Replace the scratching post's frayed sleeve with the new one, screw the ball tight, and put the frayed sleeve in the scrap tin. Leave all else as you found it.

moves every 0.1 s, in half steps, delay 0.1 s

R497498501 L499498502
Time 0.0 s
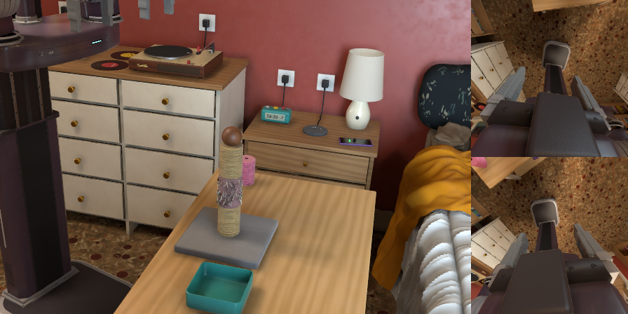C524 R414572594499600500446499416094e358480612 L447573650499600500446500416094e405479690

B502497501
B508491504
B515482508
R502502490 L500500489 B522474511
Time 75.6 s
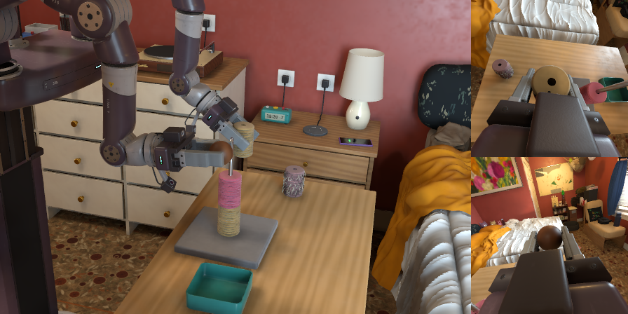C524 R498610498595490469469500405047e438547518 L513634579575558467459500409059e465532601

L485406448498514499500
L484410445500514500500
L483422438500516500500
L479440431500518500500
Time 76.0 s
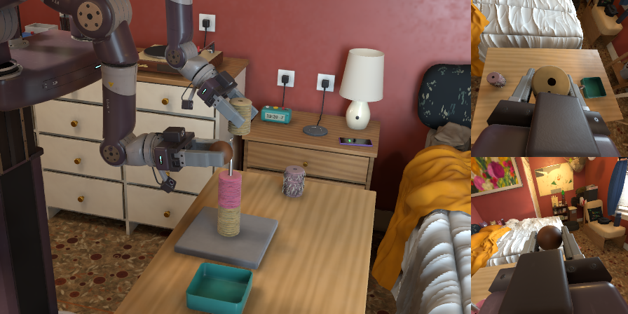C524 R498610498595490469469500405047e438547518 L510615567571558459450500413059e455515599

L478464428500518500500
L480484429500518500500
L483496437498516499500
L484502450498512499500
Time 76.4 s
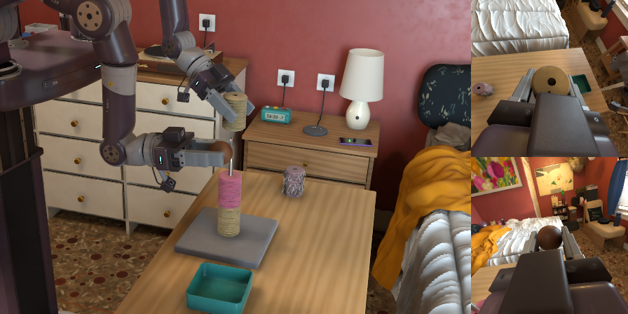C524 R498610498595490469469500405047e438547518 L506611552565557451440500420059e451512594

L489502474500508500500
L494498493
hold
L497498501
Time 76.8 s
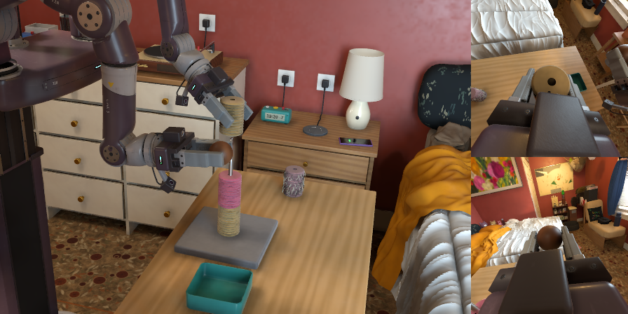C524 R498610498595490469469500405047e438547518 L505611549564558449437500422059e451513593

hold
hold
hold
L500508500
L500518500
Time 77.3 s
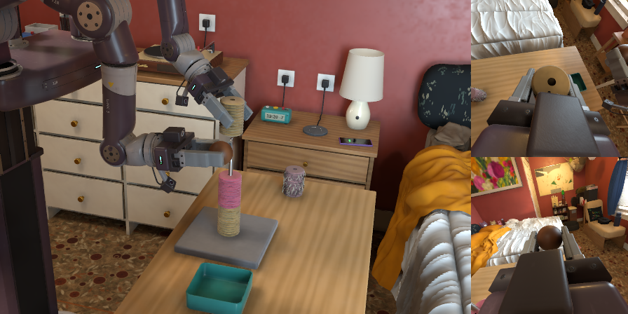C524 R498610498595490469469500405047e438547518 L505612549564558449437500422059e451513593

L500526500
L499534502
L497534501
L497530501
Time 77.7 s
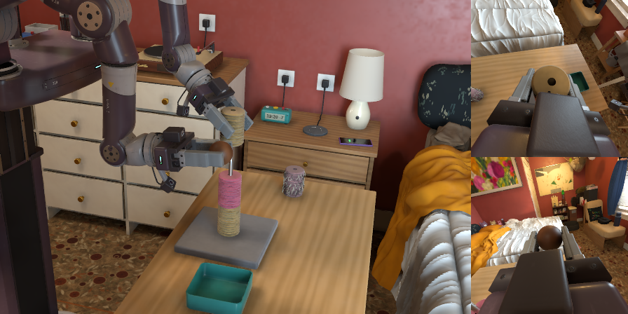C524 R498610498595490469469500405047e438547518 L505619548564558449437500422059e454520590

L497516503
L497504503
hold
hold
L497520501
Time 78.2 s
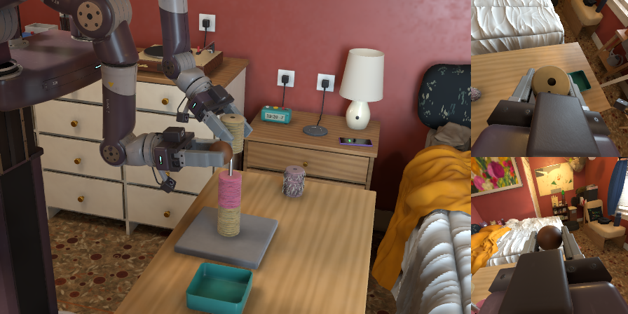C524 R498610498595490469469500405047e438547518 L505622548564557449437500422059e455522589

Re498500499 L497544503e522542483
L497558503
L497564503
L497552503
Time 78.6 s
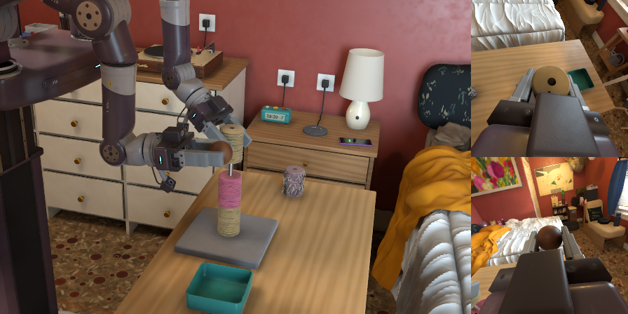C524 R498610498595490469469500405047e437547518 L505632548564558449437500422059e459533586

L497532503
L496514505
L497502503
hold
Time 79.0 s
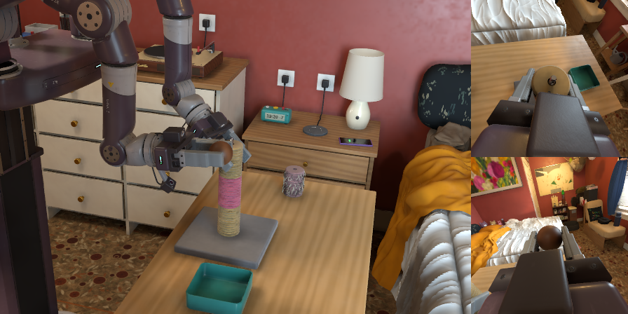C524 R498610498595490469469500405047e437547518 L505638549564557448437500422059e460537585

hold
L497502503500500500535
hold
hold
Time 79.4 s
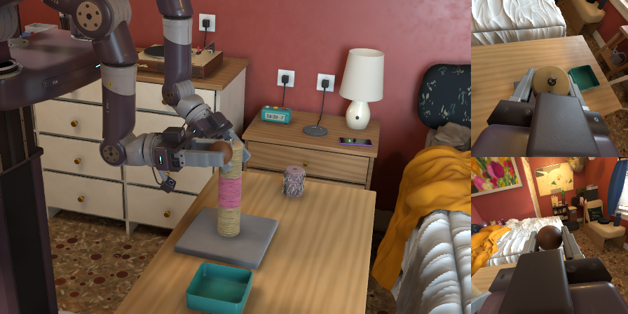C524 R498610498595490469469500405047e437547518 L505639549564557448437500422089e460538585

L500496500500500500500
hold
hold
L491494507
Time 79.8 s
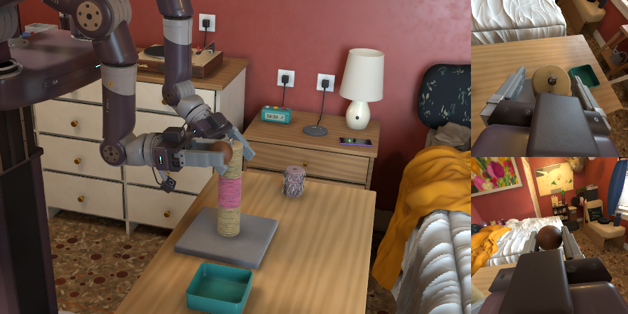C524 R498610498595490469469500405047e437547518 L505638549564557448437500422094e460537585

L477486519
R498498514500498500500 L459476535
R502498538500492500500 L444466550
R503496564501486498500 L458460565500498500500
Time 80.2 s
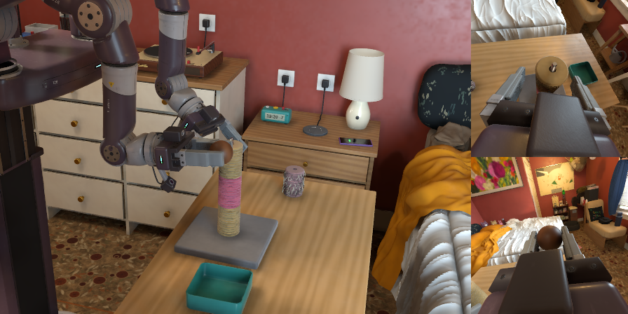C524 R499610502595490472472500404047e438547520 L497634556564558449437500422094e458532588

R506496583503482499500 L496458576500494500500
R510498595502480501500 L536462578500490500500
R511500598500478500500 L567470574500490500500
R511498598501476498500 L578474568500490500500
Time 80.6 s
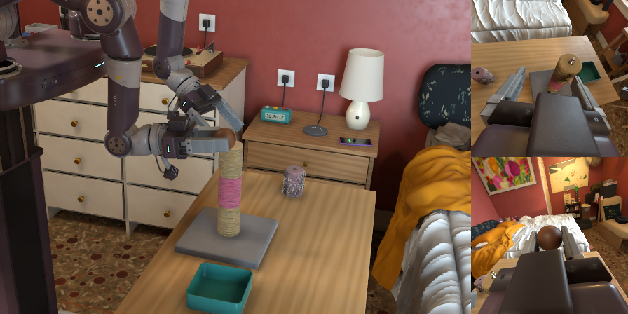C524 R501610521598490485485501401047e439547530 L503626572566558452441500419094e462524601

R510498595501476498500 L577476565500492500500
R506498594500478500500 L567476557501494498500
R505498596500478500500 L549482542501494498500
R505496587503480499500 L529488525
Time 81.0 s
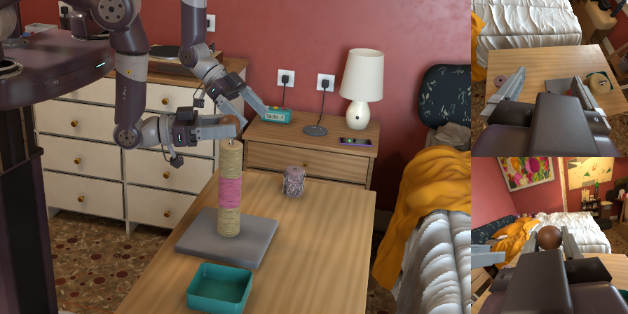C524 R503610542599490502502502400047e440547541 L518622583569557455445500416094e466521613

R504496569503484499500
R501498544500488500500 L500496500
R499500519
R497498503
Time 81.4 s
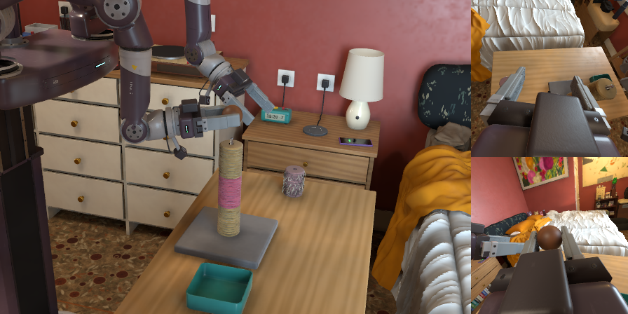C524 R504610553599489510510502401047e440548546 L520621585569557456446500416094e466521614

hold
hold
L497498501
hold
hold
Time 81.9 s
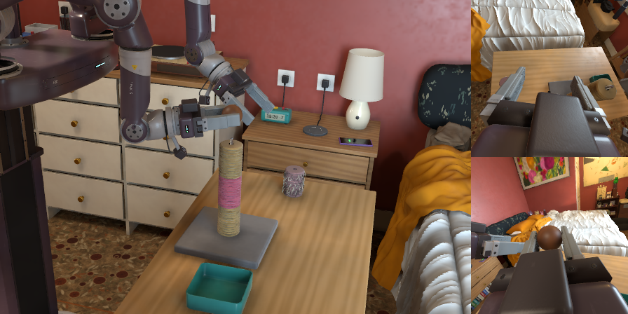C524 R504610553599489510511502401047e440547546 L520621585569557456446500416094e466521614

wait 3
R496498498 L497498497
R497498497
hold
R496498498
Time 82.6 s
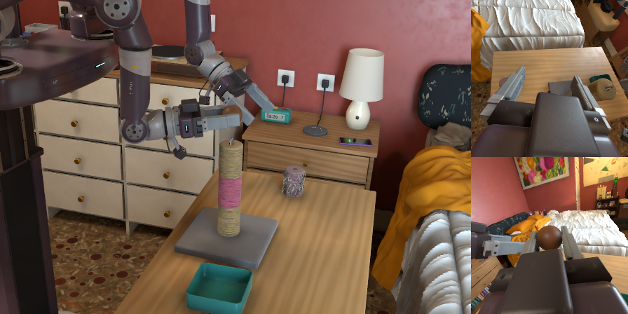C524 R504610552599489510511502401047e440548546 L520621584569557456446500416094e466521613

hold
R497500501500500500508
R497512501
R498528499 L496498498
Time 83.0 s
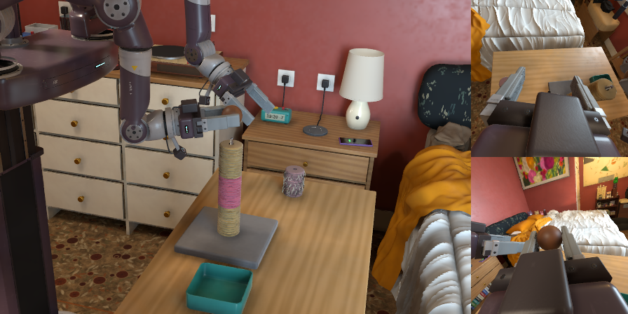C524 R504611552599489510510502401047e440549546 L520621584569557456446500416094e466521613

R498536499
R496534498
R496528498
R496520498
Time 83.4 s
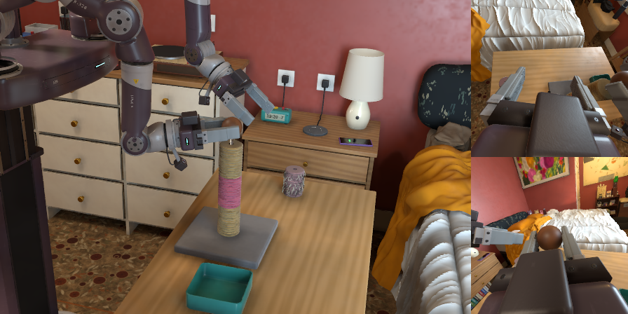C524 R504619552599489510511502401047e441556546 L520621584569557456446500416094e466521613

R496516500
R496518500
R498510499500500500508
hold
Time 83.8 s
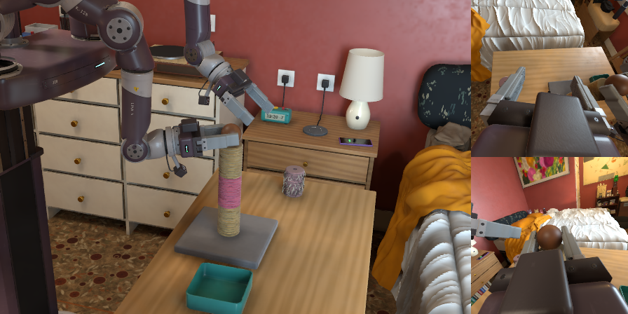C524 R504622553599489510511502401048e441560546 L520621584569557456446500416094e466521613

hold
L496496498
hold
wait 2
R497496497500500500515
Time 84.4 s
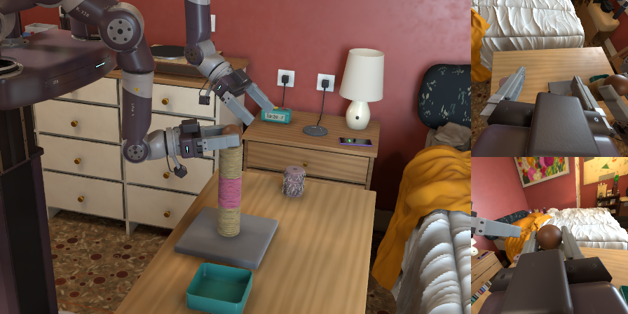C524 R504622553599489510511502401047e441560546 L520621584569557456446500416094e466520613

hold
R496498498
hold
L501508507500498500500
